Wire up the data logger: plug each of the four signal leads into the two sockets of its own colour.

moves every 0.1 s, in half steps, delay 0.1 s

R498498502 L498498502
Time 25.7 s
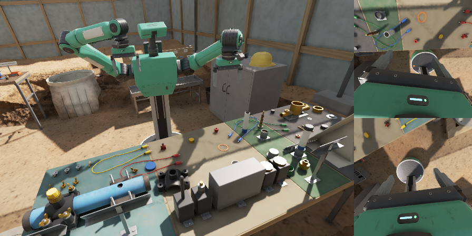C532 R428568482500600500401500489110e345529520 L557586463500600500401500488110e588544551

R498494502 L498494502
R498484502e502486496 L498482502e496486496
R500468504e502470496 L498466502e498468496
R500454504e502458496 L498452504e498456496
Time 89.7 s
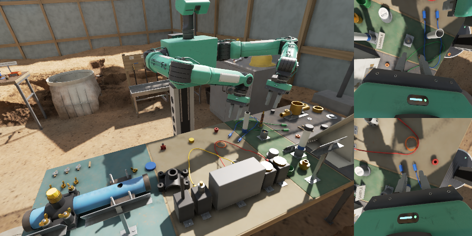C532 R571638460479595477427500569034e501559438 L620621461479597488451500587035e673560551

L498502504
hold
hold
hold
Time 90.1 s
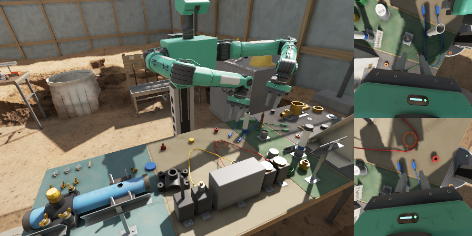C532 R571639460479595477427501569034e501560439 L620622461479597488452501587035e674560551

hold
hold
R494498500 L496496498
Le497492490
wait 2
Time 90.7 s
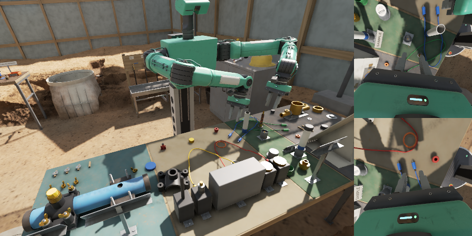C532 R571639460479595477427501569034e501560438 L620622461479597488451500587035e673559551

hold
R494520498500502500500
R488542493
R483562489
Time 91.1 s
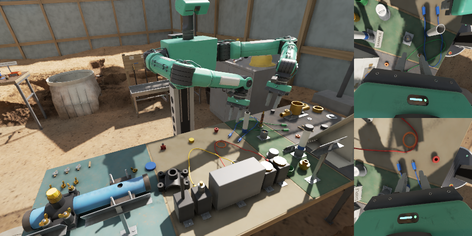C532 R571642459479595477428501569034e501561438 L620621461479597488451501587035e673559551

R481572487502500500500
R485574489
R488568493
R494550498
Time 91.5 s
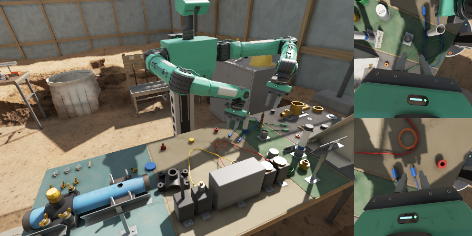C532 R568657457478595478428500569034e499569438 L620621461479597488451501587035e673559551

R496532500
R498522502
R498518502
R498510502
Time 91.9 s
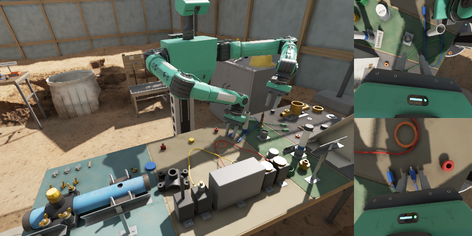C532 R567664457478595478428500569033e500574438 L620621461479597488451501587035e673559551

R498506502500500500467
hold
hold
hold
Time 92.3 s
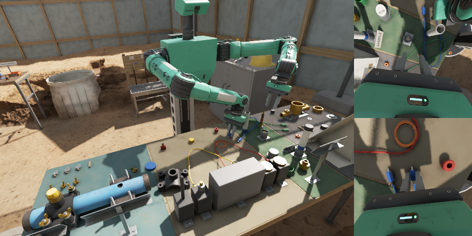C532 R567664457478595478428500569014e500575439 L620621461479597488451501587035e673559551

hold
hold
R492482501502500498500
R488454505504498496500 L496498500
R481418515504496494500e467446482 L490498497
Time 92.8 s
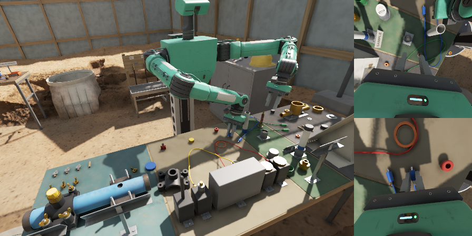C532 R566660457480596479428500569014e498572437 L620622461479597488451500587035e673559551

R472398528506494494500 L482498493
R469394546504490498500 L469498484
R466404562502488502500 L456500473
R465414576498484504500 L444504464500502500500
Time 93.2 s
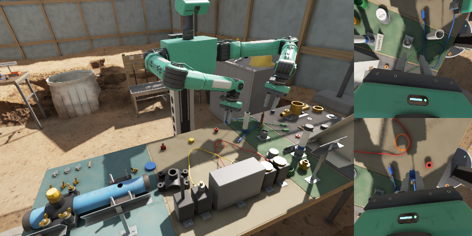C532 R561640466484597480423500564014e492559435 L614622457479597488452501587035e672559545

R464424584496482504500 L434508460
R467434582496482504500 L418520461
R469444572496484504500 L406536466e466510414
R479464547498490504500 L403554478500500500500e463518417
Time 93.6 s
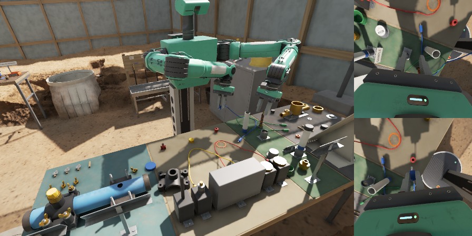C532 R555626482484596475416500554014e496550437 L598626449479597488452500588035e667560529

R488482523500494502500 L408564490e464524432
R495496508500498500500 L428558499e471524446
L448542501
L472518502
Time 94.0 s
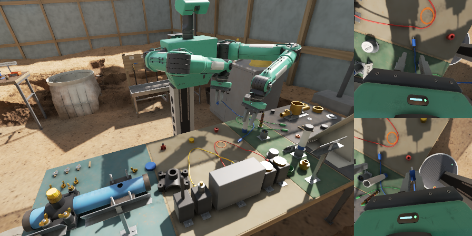C532 R554623484485595474414500552014e497548438 L583638447479597489452500588035e660564517

R498498504 L490506503
hold
L498498502
hold
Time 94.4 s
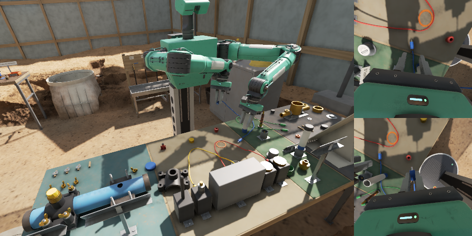C532 R554623485484595474414500552014e497548438 L582639448479597488452500588035e660565516

hold
L492518497
L486540493
L481560489
L479570487
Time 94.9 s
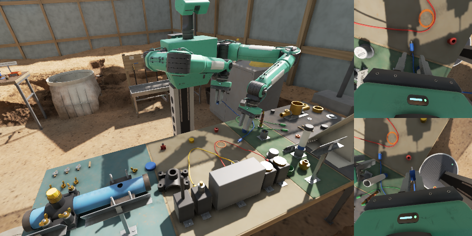C532 R554623485484595474414500552014e497548438 L580647446479597489452500588035e658569513

L483572491
L488564495e481534481
L492546497e485522485
L496532500
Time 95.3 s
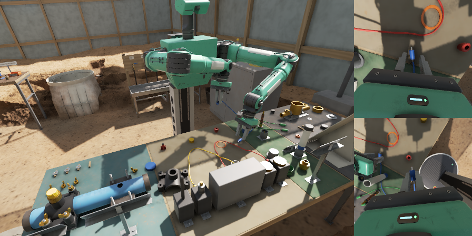C532 R554623485484595474414500552014e497548438 L577660444479597489452500588035e655576510

L498522502
L500518502
L498510502
hold
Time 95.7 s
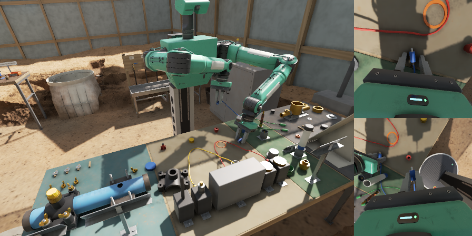C532 R554623485484595474414500552014e497548438 L578664444479597488452500588035e654578510

L498504502500500498465
hold
hold
hold
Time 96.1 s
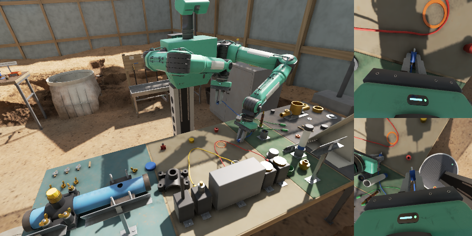C532 R554623485484595474414500552014e497548438 L577664445479597489452500588014e654578509

hold
hold
L498482500502496496500
L498454500505490492500
R496494500 L498416502507486488500
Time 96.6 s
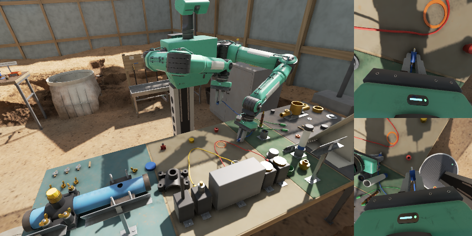C532 R554623484484595474414500552014e497548438 L578660444482598489449500586013e654575508

R494490500 L501392508509482487500e497436488
R494480500 L505380512507480490500e504428498
R494470498e492494499 L509378517502478496500e513432515
R492454495e484474499 L517378523498478502500e524442538
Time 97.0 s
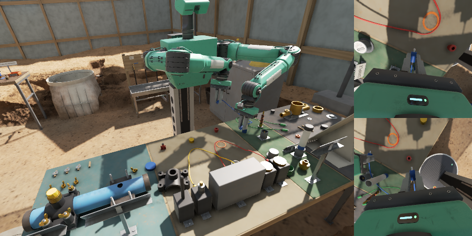C532 R553620484484595474414500552014e496547438 L579637446490599491438500578013e655561509

R487442489500498500500 L518380527496478506500e533448550
R473430476498494502500 L514380525491474509500e529452552
R460422463498490502500 L507378518491472509500e523456546
R447416446496484502500 L499382508491470507500e508454529
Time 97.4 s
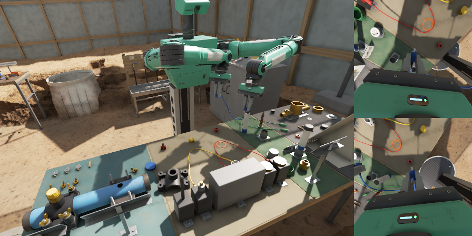C532 R549606479485595473412500548014e487537436 L583611451486598483424500565013e661551520

R440418434496480502500e396438493 L492392497494470504500e497454514
R437426424496478502500e384436502 L485408489496468502500e486452493
R437436416496476502500e378460500 L479422481496464502500
R442454404496472502500e378494496 L474444470498462502500
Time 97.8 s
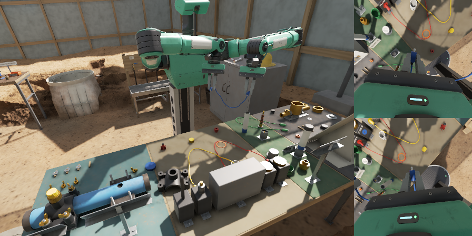C532 R538592466488594468407500536014e469528436 L581593450488597478413501549013e660543521

R447470394498470502500e380514496 L471464460498462502500
R451486389498468502500 L465484452498460500500
R455498387498466500500 L463496448498460500500
R457502387498466500500 L463502448498460500500
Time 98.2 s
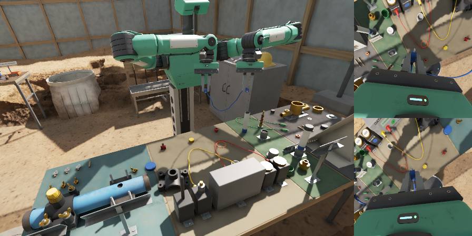C532 R526587440496594465401500511014e439531435 L574587439495596474402500518013e651535510

R459504387500468500500 L465506450500460500500
R463512387500468500500 L467514448500460500500
R467524388500468500500 L470524442500462500500
R477542392500470500500 L476544438500466500500e444512444
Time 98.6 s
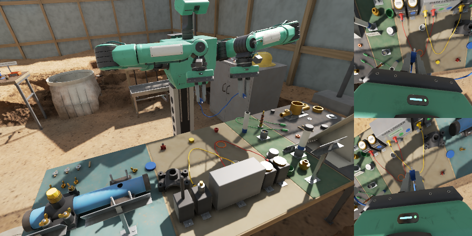C532 R518590416504594466401500488014e423540437 L567590428503596474401500489013e640534499

R486560401502474500500 L484562437502472500500e449524449
R498578414502480500500 L494578437504478500500e455542451
R507590424502484500500 L500590438504484502500e459556453
R512596433502486500500 L504598440502488502500e465564460
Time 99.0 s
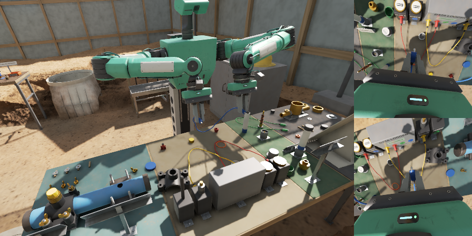C532 R515606397509595469404500473014e421550436 L564606414507597478404501472013e630541489

R516600435504490500500 L508602440502490500500e460564461
R520602439502494500500 L514602441500494500500e462566465
R524604441500496500500 L518602441500498500500e466572472
R521608447 L521606449e469574478
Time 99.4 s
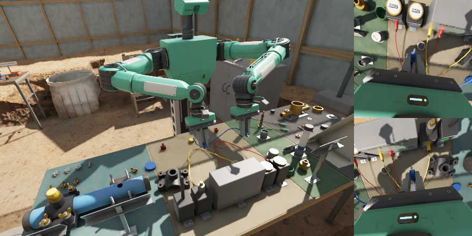C532 R517625384509595472405500468014e426557433 L566625402508598480406501467013e624551483

R521604455 L521604457e469572480
R516594469 L516592469
R513576481 L513572479
R511552491 L507548490
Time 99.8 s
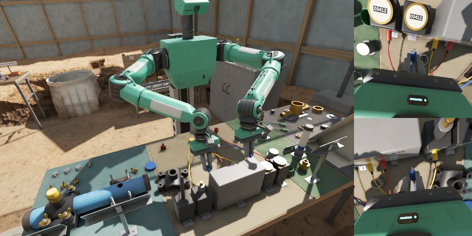C532 R520648374509595471405500467014e435570431 L570647393508598480405501467013e617567478

R506532496 L506530496
R504520498 L504520498
R502516500 L504514498
R502508500 L502508500
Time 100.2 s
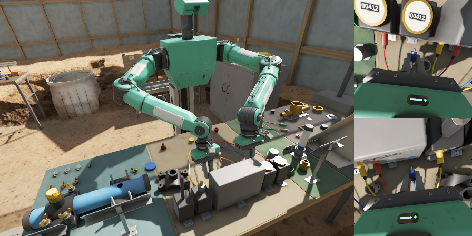C532 R521654373510595471405500467014e437574431 L571653392508598479405501468013e616571478

hold
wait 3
R502498502
hold
hold
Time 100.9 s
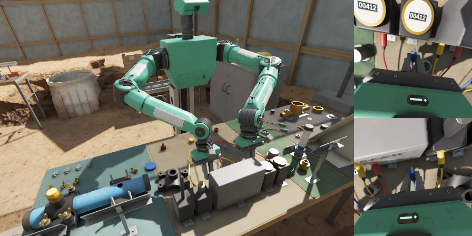C532 R521654373510595471405500467014e438574431 L571653391508598479405501468013e616571478

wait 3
R502498504 L504498504
R504498504
hold
R502496504
hold
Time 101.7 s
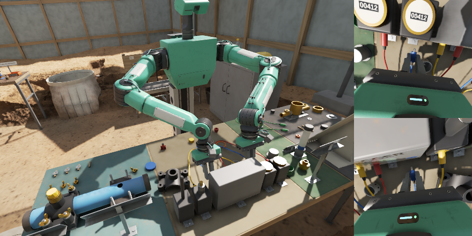C532 R522654373510595471405500467014e438574431 L571653392508598479405501468013e616571478

R500496502 L502498502
R501496492502500500500 L506498496502498502500
R501496484 L513496489504498502500e484502495
R503498480502500500500 L513496485504498502500
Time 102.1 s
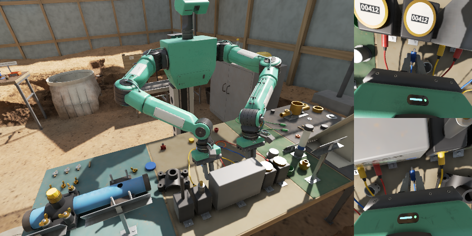C532 R522654372510596472405500467014e439574430 L572653390507598481406500467013e615572478

R505498480502500500500 L511496483
R505496484 L509498489
R503496490 L507496490
R504496494 L505496492
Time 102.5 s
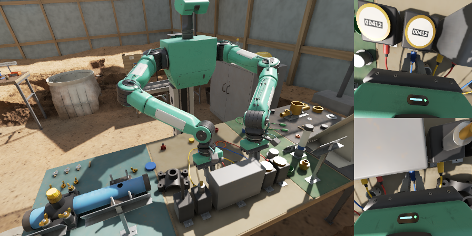C532 R522654368510596473405500467014e442574430 L574653387507598482406500466013e613572477

R504498494 L504498494
R505498492 L504500494
R505498492 L502500494
hold
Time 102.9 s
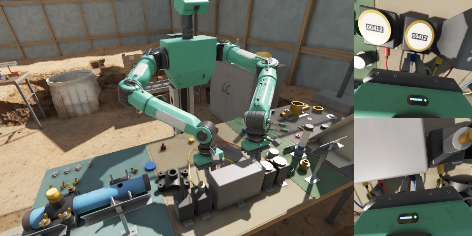C532 R523654367509596474405500467014e443575430 L575653386507598482406500466013e611573477

L502500496
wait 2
R505500492
R505498488
hold
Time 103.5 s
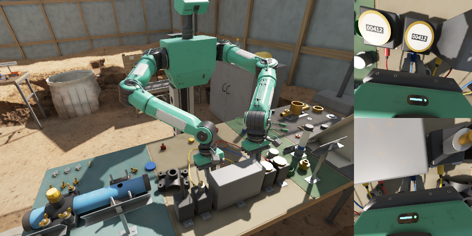C532 R523654367509596474405500468014e444575430 L575653386507598482406500466013e611573476

hold
R505500490
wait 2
R505500490496500498500 L505500492496500500500
R505500488494500498500 L505500488492500499500
